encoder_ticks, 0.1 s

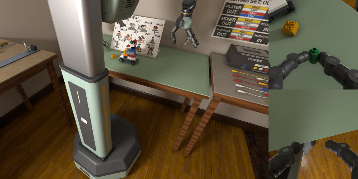R joints 119 58 -130 134 -69 0 -109, 381 -281 982, 0 0 -100, -1 -100 0, 36, tips 0 -28 145, 23 102 129, 0 26 147, -23 103 129. L joints 60 72 -117 89 -26 47 82, 310 310 788, -13 -81 -56, -92 32 -24, 9, tips 0 15 145, 23 -78 145, 0 -12 147, -23 -77 145. Torso joints 797. Base. Camera -509 -495 1299, 68 38 -63, 53 -85 7
3402,2710,566,3572,1265,2051,809,36,0,-28,145,23,102,129,0,26,147,-23,103,129,2731,2862,714,3059,1748,2583,2980,9,0,15,145,23,-78,145,0,-12,147,-23,-77,145,797,0,0,2048

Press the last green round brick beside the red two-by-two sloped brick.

3402,2709,566,3571,1266,2051,809,36,0,-28,145,23,102,130,0,26,147,-23,102,129,2612,2844,768,3001,1871,2668,3088,0,0,2,139,23,-77,145,0,9,136,-23,-78,145,798,0,0,2048
